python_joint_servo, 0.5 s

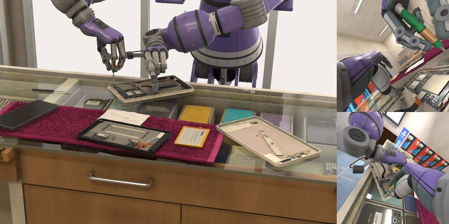R joints 113 46 -78 59 124 -81 -69, 591 -243 65, -1 11 -99, 18 98 11, 8, tips 15 35 125, 24 58 126, 7 58 126, -10 40 66. L joints 111 -11 -111 70 7 -95 105, 645 -115 46, 72 25 -64, -65 -8 -76, 45, tips 13 -7 123, 15 -90 124, 7 -44 74, -10 -40 66. Torso joints 420. Camera 1964 187 538, -90 -18 -39, -20 98 2
right.servo_j([1.968, 0.810, -1.369, 1.024, 2.164, -1.411, -1.205])
right.gripper.move(0.008)
right.move_thumb(0.015, 0.035, 0.125)
right.move_index(0.024, 0.058, 0.126)
right.move_middle(0.007, 0.058, 0.126)
right.move_ring(-0.010, 0.040, 0.066)
left.servo_j([1.945, -0.198, -1.936, 1.217, 0.122, -1.655, 1.834])
left.gripper.move(0.045)
left.move_thumb(0.013, -0.007, 0.123)
left.move_index(0.015, -0.090, 0.124)
left.move_middle(0.007, -0.044, 0.074)
left.move_ring(-0.010, -0.040, 0.066)
torso.move(0.420)

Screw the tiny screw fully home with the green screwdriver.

right.servo_j([1.957, 0.969, -1.393, 1.327, 2.033, -1.112, -0.790])
right.gripper.move(0.000)
right.move_thumb(0.016, 0.047, 0.122)
right.move_index(0.023, 0.052, 0.124)
right.move_middle(0.006, 0.053, 0.124)
right.move_ring(-0.010, 0.041, 0.065)
left.servo_j([1.943, -0.200, -1.937, 1.211, 0.122, -1.652, 1.834])
left.gripper.move(0.049)
left.move_thumb(0.014, -0.002, 0.124)
left.move_middle(0.007, -0.043, 0.074)
